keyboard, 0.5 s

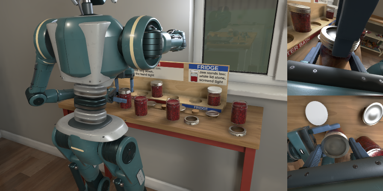R -124 421 1201, 0 100 -2, 98 0 -22, 72. L -117 472 1197, 96 18 -24, -24 1 -97, 68. Base. Camera 531, -2 36 93, 100 5 0

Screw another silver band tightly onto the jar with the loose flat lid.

R> d1 f2 s1 e60 l1 x10 L> w1 q8 x10
